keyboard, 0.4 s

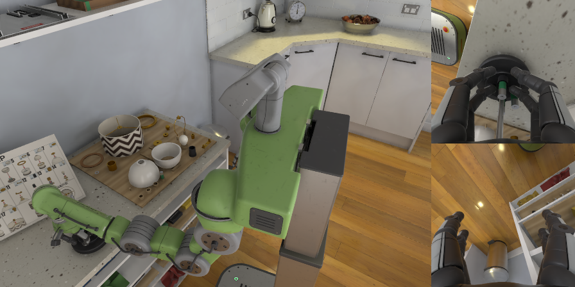R 145 1066 1202, 0 100 0, -92 0 -38, 126, tips 18 -74 147, 18 74 147, -18 74 147, -18 -74 147. L -510 912 644, 6 99 15, -99 4 12, 24, tips 18 20 147, 18 -20 147, -18 -20 147, -18 20 147. Base. Camera 1734, -2 61 79, 100 3 0

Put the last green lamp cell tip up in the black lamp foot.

L> d17 r40 s15
